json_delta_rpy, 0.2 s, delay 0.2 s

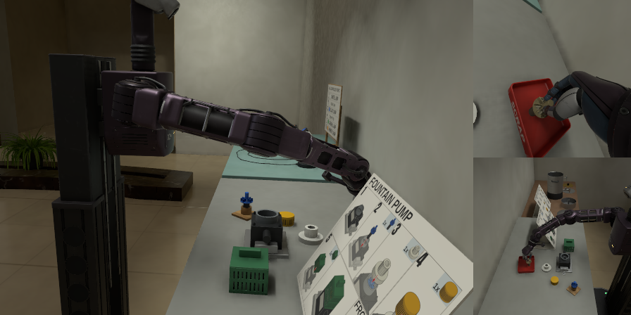R 665 -49 75, 0 0 -100, 74 67 0, 8, tips 12 27 104, 20 48 106, 5 48 106, -9 36 47, -18 35 43. Base. Camera 328 -1035 473, -2 97 -23, 100 2 3

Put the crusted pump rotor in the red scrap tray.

{"arm": {"position": {"x": -3.4, "y": 2.4, "z": 28.4}, "grip": 0.34, "thumb": {"thumb_x": -0.1, "thumb_y": 2.3, "thumb_z": 0.0}, "index": {"index_x": -0.8, "index_y": -1.1, "index_z": -0.1}, "ring": {"ring_x": 0.0, "ring_y": -1.0, "ring_z": 3.0}, "little": {"little_x": -0.1, "little_y": -2.0, "little_z": 3.2}}}
